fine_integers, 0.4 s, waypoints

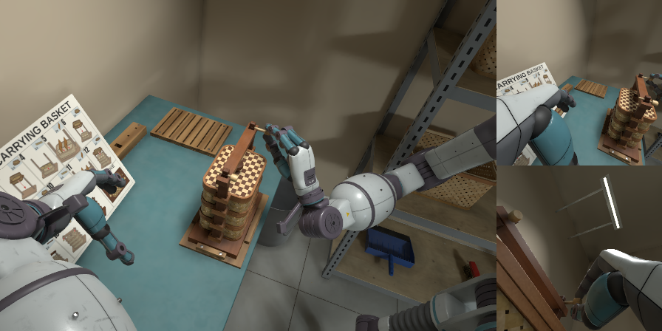R 546 -214 271, 80 -59 10, -6 8 99, 1, tips 22 42 153, 24 73 155, 9 55 83. L 742 134 256, -47 -35 -81, -61 80 0, 119, tips 21 26 145, 30 -142 146, 5 -143 148. Base. Camera 487 456 795, 10 -71 -69, -95 -28 15
54599,-21353,27147,13445,7007,7299,139,2180,4230,15284,2390,7325,15507,890,5492,8350,74244,13362,25561,8124,-24023,2608,11900,2139,2593,14493,2989,-14169,14635,549,-14263,14754,0,0,0

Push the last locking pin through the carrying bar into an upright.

55422,-21317,27147,13429,7028,7281,0,2279,4677,15167,2413,6878,15387,890,5493,8365,74251,13397,25561,8124,-24022,2609,11900,2198,2557,14503,2991,-14190,14595,597,-14176,14771,-13,-21,-7
